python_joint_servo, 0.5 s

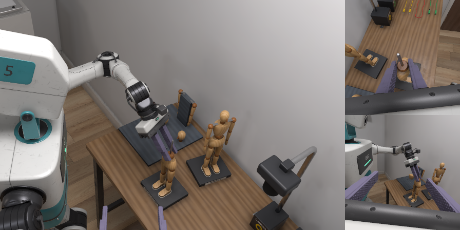R joints 20 69 21 105 -31 89 -42, 335 -264 444, 6 98 -21, 100 -6 -3, 128. L joints 78 42 -64 119 -109 80 33, 495 69 238, 45 -38 -81, -65 -76 0, 30. Torso joints 319. Base. Camera 270 -758 1346, 17 67 -73, 99 -13 11
right.servo_j([0.342, 1.202, 0.374, 1.837, -0.534, 1.562, -0.741])
right.gripper.move(0.128)
left.servo_j([1.363, 0.732, -1.109, 2.079, -1.901, 1.398, 0.568])
left.gripper.move(0.030)
torso.move(0.319)
base.move(0.000, 0.000, 0.000)

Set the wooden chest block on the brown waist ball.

right.servo_j([0.334, 1.196, 0.381, 1.840, -0.538, 1.564, -0.742])
left.servo_j([1.372, 0.745, -1.107, 2.091, -1.888, 1.399, 0.571])
left.gripper.move(0.044)
torso.move(0.321)
